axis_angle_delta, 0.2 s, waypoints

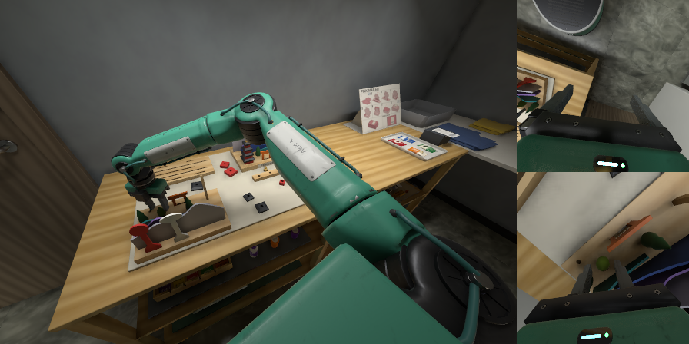R 657 18 79, 1 -1 -100, -64 -77 0, 42. L 431 365 255, 0 0 -100, 0 100 0, 110. Base. Head -34 39. Camera 126 -46 567, 64 -44 -63, -57 -82 0

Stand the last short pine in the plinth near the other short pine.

right position: 0.0 -3.6 7.0; rotation: 0.26 -0.16 0.95 0.6
left position: 0.0 -0.1 0.0; rotation: 0.79 0.61 0.02 0.3
base: -0.1 0.0 0.0
